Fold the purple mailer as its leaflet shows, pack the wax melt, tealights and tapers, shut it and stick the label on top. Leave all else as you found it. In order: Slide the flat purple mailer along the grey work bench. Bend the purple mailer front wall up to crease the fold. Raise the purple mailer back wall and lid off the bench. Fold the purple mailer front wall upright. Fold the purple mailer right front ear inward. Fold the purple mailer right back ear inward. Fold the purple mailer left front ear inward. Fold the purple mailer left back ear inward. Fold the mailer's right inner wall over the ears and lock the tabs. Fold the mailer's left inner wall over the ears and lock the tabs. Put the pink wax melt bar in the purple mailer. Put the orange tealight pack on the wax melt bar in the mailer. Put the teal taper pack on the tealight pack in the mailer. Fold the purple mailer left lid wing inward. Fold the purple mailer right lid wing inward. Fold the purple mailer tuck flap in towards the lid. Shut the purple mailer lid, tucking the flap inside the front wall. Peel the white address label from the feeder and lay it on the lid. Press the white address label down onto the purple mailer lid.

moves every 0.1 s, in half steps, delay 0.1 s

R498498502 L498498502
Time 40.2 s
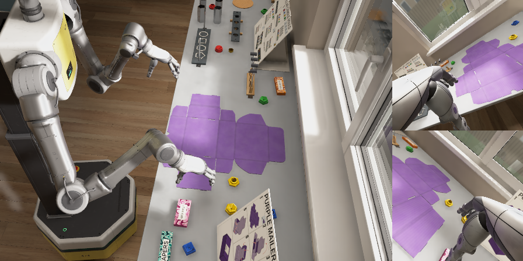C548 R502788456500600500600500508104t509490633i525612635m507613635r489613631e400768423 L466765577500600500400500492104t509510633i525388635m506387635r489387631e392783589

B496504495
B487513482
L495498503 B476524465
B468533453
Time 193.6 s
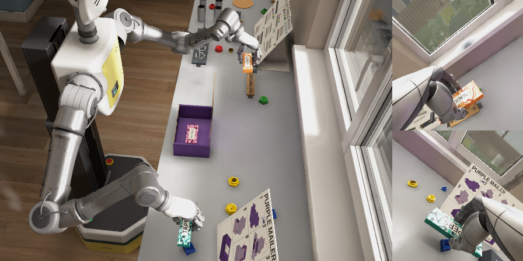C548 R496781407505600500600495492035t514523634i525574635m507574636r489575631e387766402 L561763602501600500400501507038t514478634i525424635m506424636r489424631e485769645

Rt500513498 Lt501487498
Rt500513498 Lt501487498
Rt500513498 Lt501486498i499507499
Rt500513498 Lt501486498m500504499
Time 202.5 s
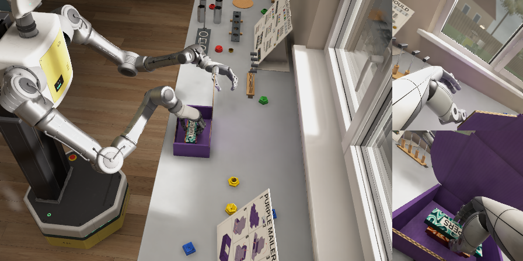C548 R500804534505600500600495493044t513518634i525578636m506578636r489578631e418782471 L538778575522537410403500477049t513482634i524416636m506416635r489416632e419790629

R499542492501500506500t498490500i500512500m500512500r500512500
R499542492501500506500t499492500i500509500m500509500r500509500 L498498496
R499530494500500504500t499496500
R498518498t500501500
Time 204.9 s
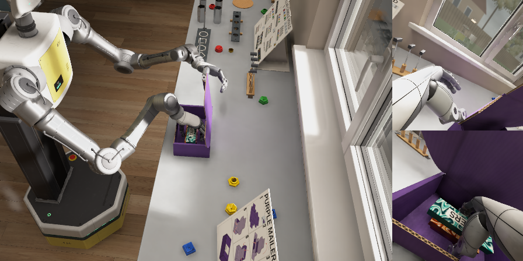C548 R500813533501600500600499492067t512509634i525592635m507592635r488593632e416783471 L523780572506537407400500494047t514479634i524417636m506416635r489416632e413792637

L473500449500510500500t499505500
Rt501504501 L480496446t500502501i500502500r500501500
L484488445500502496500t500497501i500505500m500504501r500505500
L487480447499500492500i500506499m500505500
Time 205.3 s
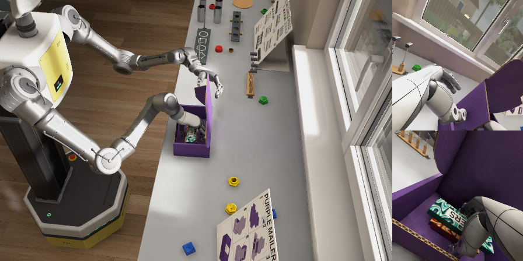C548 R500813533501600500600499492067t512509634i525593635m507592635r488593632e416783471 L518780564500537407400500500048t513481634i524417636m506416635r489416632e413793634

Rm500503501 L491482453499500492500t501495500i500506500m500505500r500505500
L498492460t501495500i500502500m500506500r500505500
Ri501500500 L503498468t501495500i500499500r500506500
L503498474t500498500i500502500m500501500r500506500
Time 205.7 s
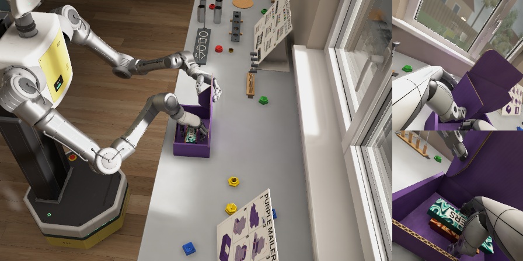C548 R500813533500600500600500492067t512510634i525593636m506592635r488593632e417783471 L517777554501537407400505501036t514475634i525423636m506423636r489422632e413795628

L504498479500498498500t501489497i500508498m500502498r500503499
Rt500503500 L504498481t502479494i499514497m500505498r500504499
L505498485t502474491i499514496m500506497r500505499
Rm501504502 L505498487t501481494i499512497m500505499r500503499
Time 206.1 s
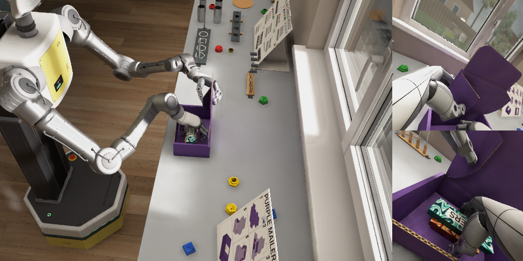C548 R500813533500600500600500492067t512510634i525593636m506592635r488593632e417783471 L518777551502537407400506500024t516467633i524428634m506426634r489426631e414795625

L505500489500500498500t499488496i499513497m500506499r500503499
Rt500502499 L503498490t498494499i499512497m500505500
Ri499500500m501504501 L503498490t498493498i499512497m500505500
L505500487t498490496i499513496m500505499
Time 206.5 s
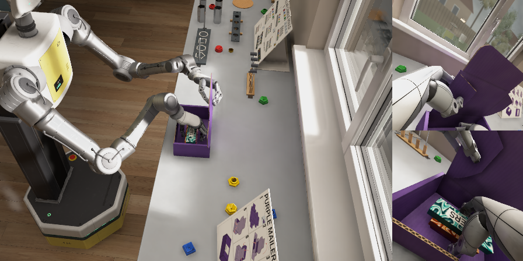C548 R500813533501600499600499492066t512511634i525593636m506593636r488593632e416783471 L519777549503537407400507500005t518455630i524436633m506433633r489431630e415795624

Lt498488496m500505499
Rm501501501 Lt498487496
Rt500499500m501500501 Lt498487496i499513496m500505499
Rm501499501 Lt497486495m500506498
R496508498t500498501 Lt497486495i498514495m500507497
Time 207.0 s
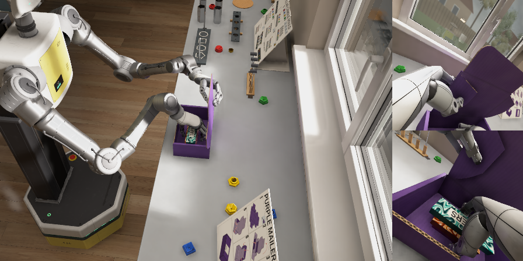C548 R500813533501600499600499492067t512511633i525593635m507596635r488593632e416783471 L520777548503537407400507500004t518455631i525436634m507434634r489431630e415794623

R494476499m500498501 Lt497486494i498515494m499507497
R492432499t500497501 Lt497485494
R488396499t500499500m500498500e530466495 Lt497485494m499507497
R479388494m500499499 Lt496485494i498514495
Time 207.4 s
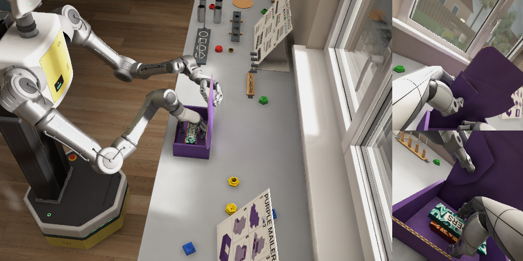C548 R500804533500600500600500492068t512509634i525593635m507594636r488593632e418782470 L520777548503537407400507500003t518456631i525437634m506435634r489431630e416794623

R472398479506500499500 Lt496485494m500508497
R467412457512502499500 Lt496485494
R469438433522504496500 Lt496485494
R473462416529506493500 Lt496485494m500508496
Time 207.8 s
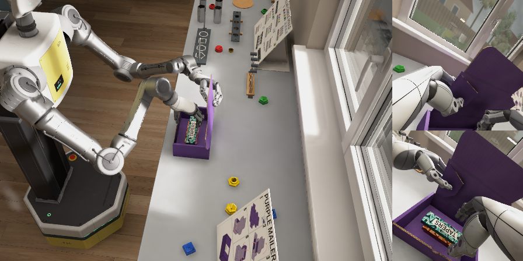C548 R494784525502600509600498491068t512509634i525593635m507593635r488593632e419778463 L520777548502537407400507500003t518456632i526437635m507435634r489431630e415794623

R476476406535508492500e434532426 Lt495485494
R478480406537510492500e428530429 Lt495485494
R481482407535510492500e425528439 Lt495485494m499509496
R485482411535508492500 Lt495485495
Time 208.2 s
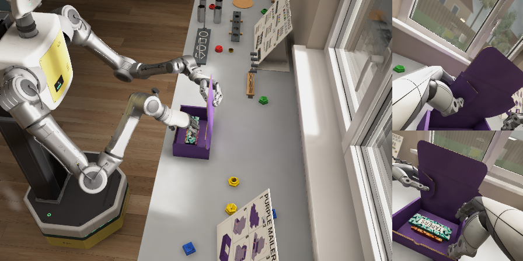C548 R490779510508595531599496485068t512509634i525593635m507593635r488593632e408783452 L520777548503537407400507500003t518456632i526438634m507436634r489431630e415795623

R498486418535508492500 L498500498500500498500t495485495
R512488422535510490500 Lt494485494
R527492429535510490500 Lt494485494
R533494430535510492500 Lt494485494m500509495
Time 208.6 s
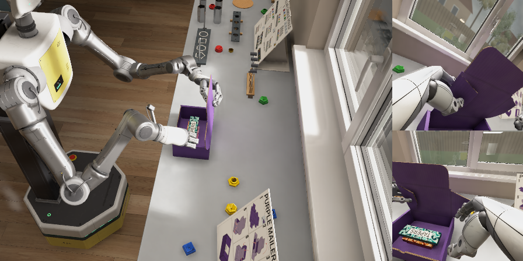C548 R491776494516583553597495478068t512509634i525593635m507593635r488593632e394788444 L520777548503537407400507500003t518456632i526438635m507436634r489431630e415794623

R535494432535508492500 Lt494485494
R536494434535510490500t500501500i500499500m500499500r500499500 Lt494485494
R538494438535510490500t501504500i500496500m500495500r500496500 Lt493486494m499509495
R544496443535510490500i500495500r500495500 Lt493486494
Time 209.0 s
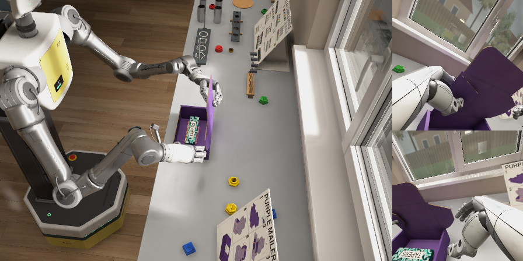C548 R501774479525563573595497470065t512510634i525592635m507591635r489592632e388791442 L520777548503537407400507500003t518456632i526438635m507436634r489431630e415794623

R565502465531508493500t501504500i500495500m500495500r500495500 Lt493486494
R586510493527508493500t501504500i500495500m500495500r500495500 Lt493485494
R600514514523508494500t501504500i500496500r500496500 Lt493485494
R601516526519506494500t501504500 Lt494487495i498511496m499508496
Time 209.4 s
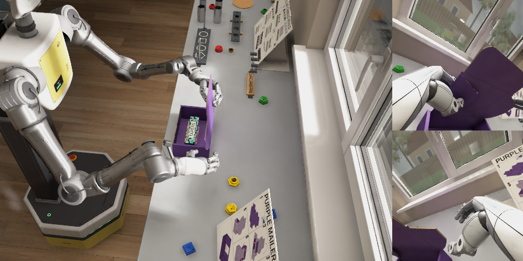C548 R515775475531547583594499466055t513515634i524586636m507585635r489586632e393790445 L520777547503537407400507500003t518457632i525438634m507436634r489431630e415794623

R579516548514506497500t500504500i500498500m500499500 L498500502t497495498i499505498m500503498
R550516573508504497500t500499500i500499500 L496500502t500501500i500499500m500499500
R523510564504504498500t500501500 L495500507500500502500r500499500
L495498511500500504500t500501500r500498500
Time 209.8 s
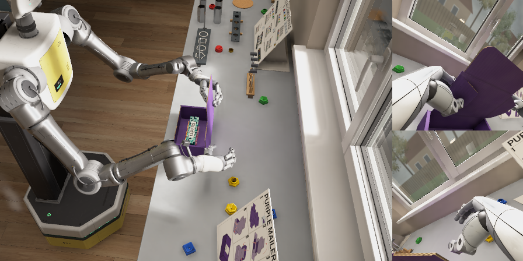C548 R530778485534538586593500463050t513517634i524584636m507584635r489585632e404788456 L520777547503537407400507500006t517458632i526436635m507435634r489431630e415795623

Rt500501500 L494498519i500500499m500500499
R496498500 L494498525t500501500i500499500m500498500r500497500
L494498537t499507500i500494500m500494500r500494500
L495498547t498514501i500489500m500489500r500490501
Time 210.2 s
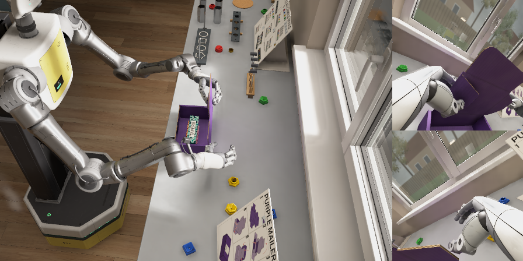C548 R530778487535537586593500462049t513518634i524584636m507584635r489585632e405789459 L519777551502537407400505500012t517461633i526433635m507432634r489428630e415794625

L495498553t497519501i500485500m499487501r500487501
R498498502 L496498557t497520501i499487500r500490501
L482500560510500501500t499508500i499495500m500496500
Rt500499500 L462500562524500500500t500499500i499501500m500501500r499500500
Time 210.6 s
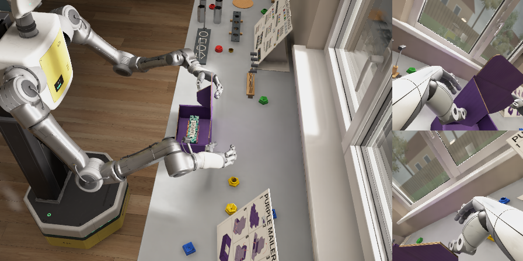C548 R530779487535538586593500462049t513518634i524584636m507584635r489585632e405789459 L517778564502539408400505500049t513483634i525417635m506418635r489414631e412793636

L436500543534502499500t500499500i500499500m500498500r500498500
L413502517536502500500t499504500i500495500m500494500r500494500
L401504498536502500500t499509500i500491500m500490500r500491500
L399506492538502500500t499509500i500491500m500491500r500491500
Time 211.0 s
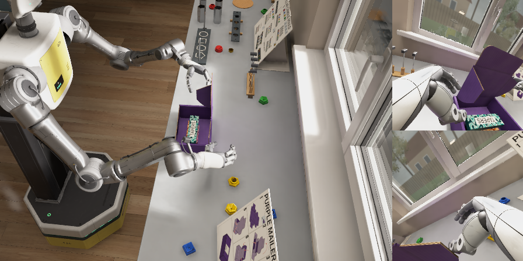C548 R530778487535538586593500462049t513518634i524584636m507584635r489585632e405789459 L504779570502558419400505501052t513483634i525415635m507415635r489410631e407793644

L412506483538504500500r500495500
L428504469538504502500r500499500
L453504453538504502500r500502500
L474502438538502500500r500503500
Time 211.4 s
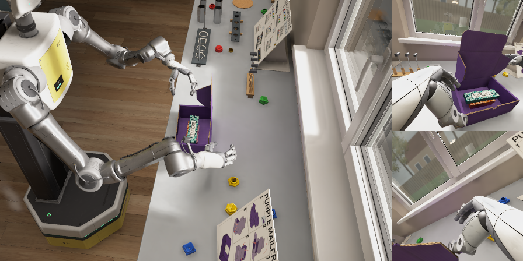C548 R530778487535538586593500462050t513518634i524584636m507584635r489585632e405789459 L487781567501578437400504503067t512491634i525407635m507408635r489404631e403794647

L487502427538502500500
L492502424536502500500
L500502426536502500500
L509502429538502500500
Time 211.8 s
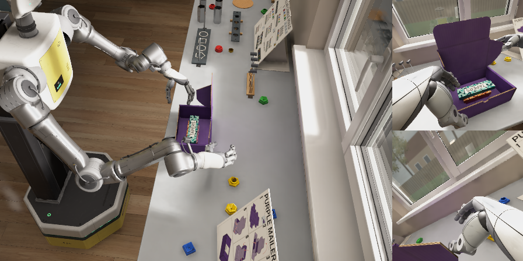C548 R530779487535538586593500462050t513518634i524584636m507584635r489585632e405789459 L485783553501592460400503505067t512491634i525407635m507408635r489407631e416790637

L523500431538502500500
L538502436536502500500
L550512441534502501500
L557526446534502499500
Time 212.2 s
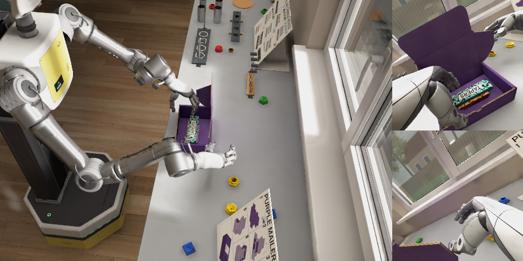C548 R530779487535538586593500462050t513518634i524584636m507584635r489585632e405789459 L493785539499599489400500507067t512491634i525407635m507408635r489407631e435778617

L547554463522500498500
L530582483510500499500e497504486
L516602498e479526506
L506604503e471534511
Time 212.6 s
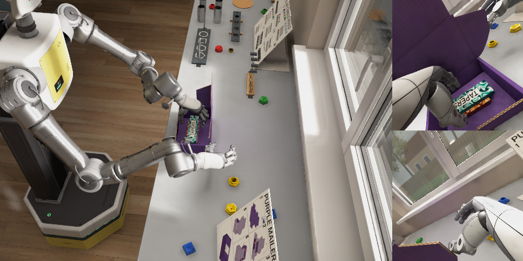C548 R530779487535537586593500462050t513518634i524584636m507584635r489585632e405789459 L501800534499600501400499507067t512491634i525407635m507408635r489407631e437777611

L498586502e473532509
L496558502
L496532502
hold
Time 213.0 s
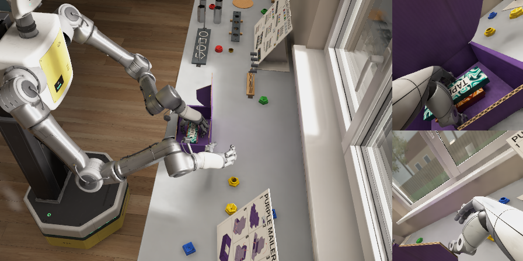C548 R530778487535537586593500462050t513518634i524584636m507584635r489585632e405789459 L501813534501600500400501507067t512491634i525408635m506408635r489407631e433781612

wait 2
Lm500499501
Li500500501
R500500500
Lt500500501
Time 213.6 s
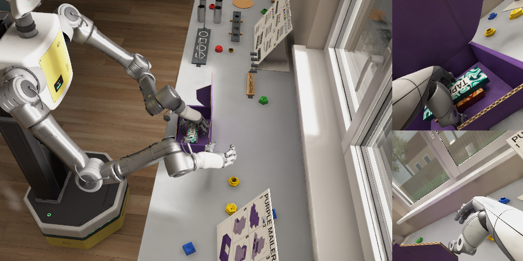C548 R530778487535537586593500462050t513518634i524584636m507584635r489585632e405789459 L501812534501600500400501507067t512491634i525408635m506408635r489407631e433781612

hold
R500498500 Li500499500m501498501
hold
hold
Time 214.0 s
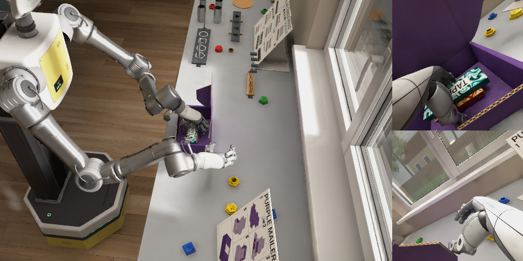C548 R530779487535537586593500462050t513518634i524584636m507584635r489585632e405789459 L501812534501600500400501507066t512491634i525408636m506408635r489407631e433781612

R480502504500492500500
R460504506500484500500 Lt500501500m501497501
R453506511500480500500
R456506519500478500500 Lt500499500i500501500m500499500
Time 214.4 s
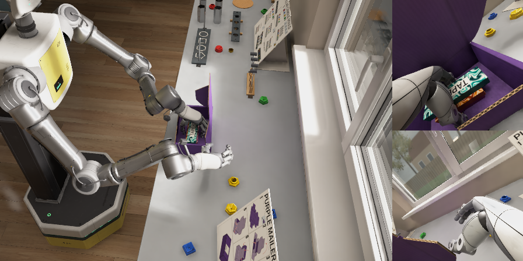C548 R524779488527538589596500471049t513519634i524584636m507584635r489585632e401790455 L501812534501600500400501507066t512491634i525408636m506408635r489407631e433781612

R460508526500478500500 Lt500494500i500504500m500501500
R465506534500478500500 Lt500493500m500502500
R472504539500482500500 Lt500494500
R478502544500488500500 Lt500495500i500503500m500501500
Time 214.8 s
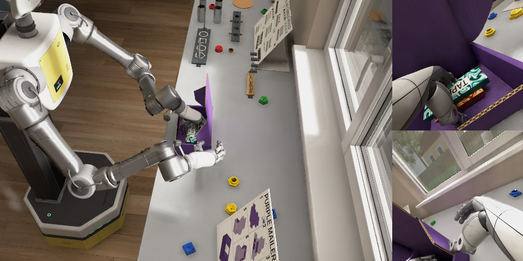C548 R516781494514537592599500485047t514521634i524584636m507584635r489585632e399790453 L501812534500600500400500507066t512491634i525408636m506408635r489407631e433781612

R483500550t499496501 Lt500495500
R489496553500498500500t500499501i500498500m500498500r500498500 Lt500496500i500502500
R492484555499498490500t500503500i500495500m500495500r500495500 Lt500496500
R493474553498500482500t501505500i500495500m500495500r500495500 Lt500497500
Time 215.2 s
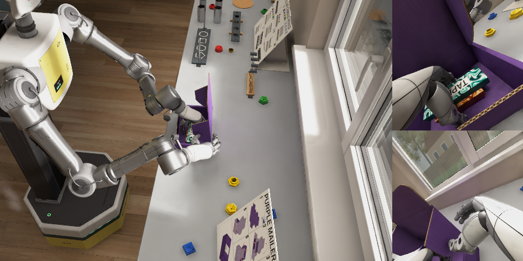C548 R514780504512537592599497488045t514521634i524581636m507582635r489583632e398792457 L501812534500600500400500507066t512491634i525408636m506408635r489407631e433781612

R498480544499500486500t501505500i500495500m500495500r500495500
R504490540i501500500m499500500r500494500 Lt500498500i500501500m501500500
R509496531t501504500i500501500m500501500r500499500
R509498525t500504499i500496499m500498499r500498499
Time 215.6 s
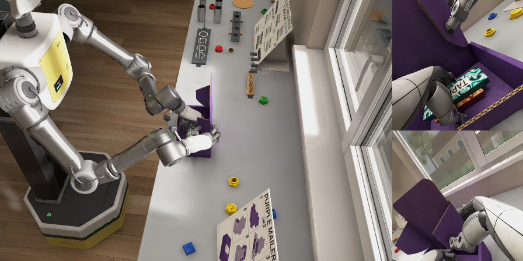C548 R514778512514537592599491488038t514526634i525580636m506580636r489578632e399794461 L501812534500600500400500507066t512491634i525408636m507409635r489407631e433781612

R508498519t500509498i499492499m500495499r500497499 Lt500499500m500499500
R508498515500502502500t500504499i500495499m500496499r500499500
R507498513t500505499i500496500m500497500 Li500501500
R507498513t500505499i500496500m500498500r500499500
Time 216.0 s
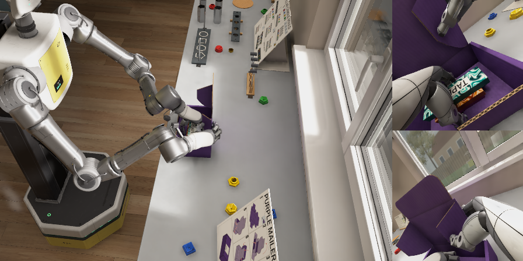C548 R516778515515537592599492488029t515530633i525575635m507575635r489576631e401793463 L501812534500600500400500507066t512491634i525408635m507408635r489407631e433781612

R507498511t500505499m500498500
R507498509500500502500t499506499i500495499m500497500 Lt500500499i500501500
R507498507t499506499i500495499r500499500 Li500501500
R507498505t499507499i500495499m500497500r500499500 Li500500501
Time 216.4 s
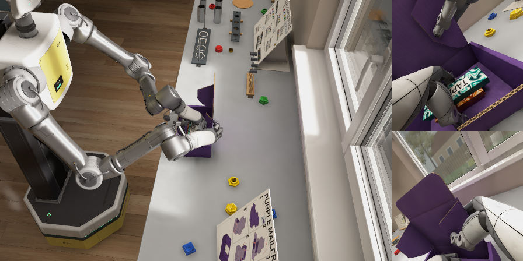C548 R517777517514537592599493488021t516534633i525571635m507573635r489575631e402793464 L501812534501600500400501507067t512491634i525408635m507408635r489407631e433781612

R504498504t499508498i500495499m500497499 Lt500499500i500500501
Rt499508498i499495499m500496499r500498500 Lt500499501
Rt499508498i499494499
Rt498504499i500496499 Li500500499
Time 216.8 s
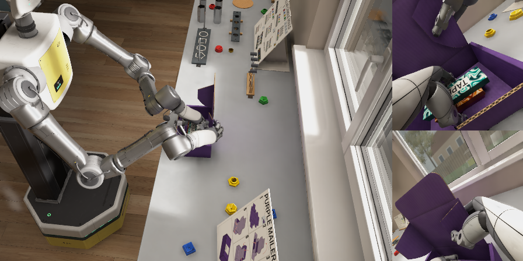C548 R518777517514537592599493488012t517539632i524567634m507569634r489573631e403792465 L501812534501600500400501507067t512491634i525408636m507408635r489407631e433781612

Rt497503499i500496499m500499500r500499500 L496512502500500502500
Rt497503499i500496499m500498500r500499500 Lt500499500
R498498500500500502500t498503499i500497499m500499500 L496504502
R500500498501502508500t499501500i500499500 L496466502
